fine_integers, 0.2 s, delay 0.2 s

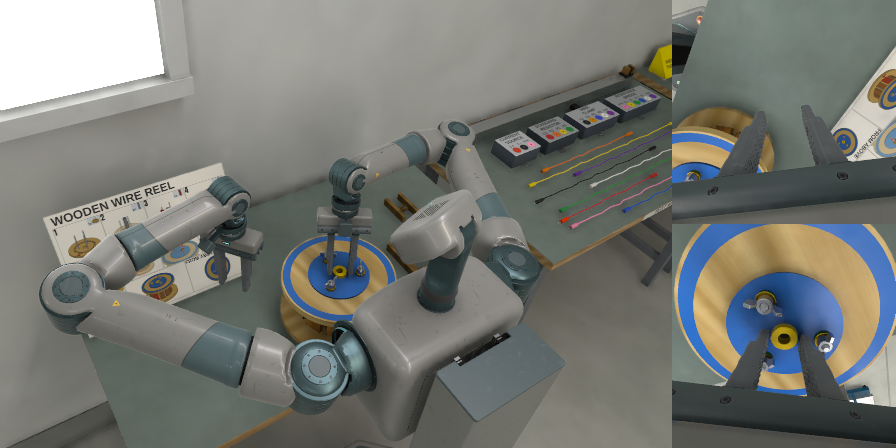R 401 -49 1019, -20 12 -97, -50 -86 0, 41. L 453 215 1068, 0 0 -100, 78 63 0, 48. Base. Camera -363 559 2115, 57 -43 -69, -54 -84 8
40125,-4855,101944,-29515,7970,3546,4113,45305,21532,106841,-13519,-28324,57,4771,0,0,0

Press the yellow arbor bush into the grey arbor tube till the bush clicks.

40315,-4812,102797,-30313,8204,58,1313,45268,21649,106833,-13522,-28334,76,4771,-10,-2,3
